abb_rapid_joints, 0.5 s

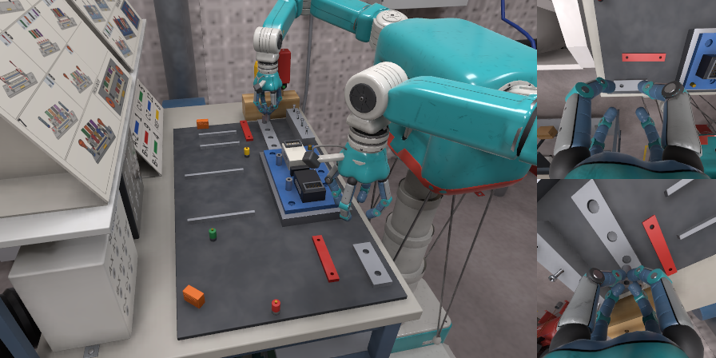R joints 84 76 -84 119 -85 77 -45, 400 -293 91, 0 0 -100, 25 -97 0, 8, tips 0 -10 121, 10 0 121, 0 12 121, -11 0 121. L joints 99 86 -83 123 -70 86 10, 370 309 199, 0 -1 -100, 69 -72 1, 44, tips 0 29 123, 28 0 123, 0 -28 123, -28 0 123. Torso joints 459. Base. Camera 625 780 636, -17 -79 -60, -98 21 1
T_ROB_R: MoveAbsJ [84.2,75.8,-84.2,119.2,-84.6,76.5,-44.8], vmax, fine, tool0;
T_ROB_R: g_MoveTo 8.2;
T_ROB_R: Set_thumb [0.0,-10.0,121.4];
T_ROB_R: Set_index [10.2,0.0,121.3];
T_ROB_R: Set_middle [0.0,11.5,121.0];
T_ROB_R: Set_ring [-11.4,0.0,120.7];
T_ROB_L: MoveAbsJ [99.2,85.7,-83.3,122.7,-69.9,85.7,10.0], vmax, fine, tool0;
T_ROB_L: g_MoveTo 43.7;
T_ROB_L: Set_thumb [0.0,28.9,122.9];
T_ROB_L: Set_index [28.3,0.0,123.1];
T_ROB_L: Set_middle [0.0,-28.2,123.0];
T_ROB_L: Set_ring [-28.2,0.0,123.1];
Set_torso [458.5];
Set_base [0.0,0.0,0.0];

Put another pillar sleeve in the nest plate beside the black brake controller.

T_ROB_R: MoveAbsJ [91.5,67.1,-80.5,121.1,-79.1,82.1,-57.9], vmax, fine, tool0;
T_ROB_R: g_MoveTo 0.1;
T_ROB_R: Set_thumb [0.0,13.9,103.4];
T_ROB_R: Set_index [-22.7,0.0,92.3];
T_ROB_R: Set_middle [0.0,-21.5,93.0];
T_ROB_R: Set_ring [20.6,0.0,93.7];
T_ROB_L: g_MoveTo 44.1;
T_ROB_L: Set_thumb [0.0,28.6,123.6];
T_ROB_L: Set_index [28.7,0.0,123.2];
T_ROB_L: Set_middle [0.0,-28.3,123.1];
T_ROB_L: Set_ring [-28.4,0.0,123.3];
Set_base [0.1,0.0,0.0];
